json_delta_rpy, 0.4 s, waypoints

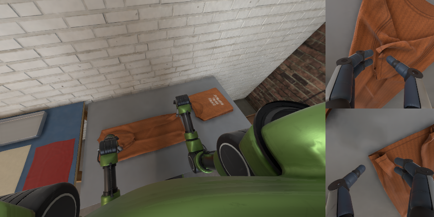R 503 -256 84, -5 1 -100, -95 31 5, 65, tips 0 -42 146, 12 40 146, -12 40 147. L 349 236 73, 0 0 -100, 92 38 -1, 29, tips 0 24 146, 12 -23 147, -12 -22 147. Base. Head -15 58. Camera 98 -18 855, 51 -14 -85, -26 -97 0

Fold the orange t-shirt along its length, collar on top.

{"right": {"position": {"x": -0.3, "y": 0.1, "z": -0.6}, "thumb": {"thumb_x": 0.0, "thumb_y": 0.6, "thumb_z": 0.0}, "index": {"index_x": 0.0, "index_y": 0.4, "index_z": 0.0}, "middle": {"middle_x": 0.0, "middle_y": -0.5, "middle_z": 0.0}}, "left": {"position": {"x": 43.6, "y": -52.3, "z": 29.6}, "rotation": {"roll": -0.2, "pitch": -0.4, "yaw": 16.9}, "grip": 0.36, "thumb": {"thumb_x": 0.0, "thumb_y": 10.0, "thumb_z": 0.1}, "index": {"index_x": 0.0, "index_y": -10.7, "index_z": 0.1}, "middle": {"middle_x": 0.0, "middle_y": -11.0, "middle_z": 0.1}}, "base": {"forward": 0.7, "left": 0.3, "turn_left": 0.0}, "head": {"pan": 0.6, "tilt": 0.1}}
